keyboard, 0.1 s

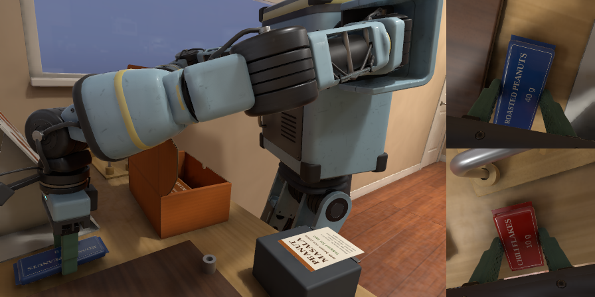R -211 319 875, 0 100 0, -59 0 80, 49. L -239 317 385, -7 100 -4, -63 -1 78, 54. Base. Camera 346, 2 29 96, 100 -7 0

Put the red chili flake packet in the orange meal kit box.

R> r14 x8 L> r14 x8
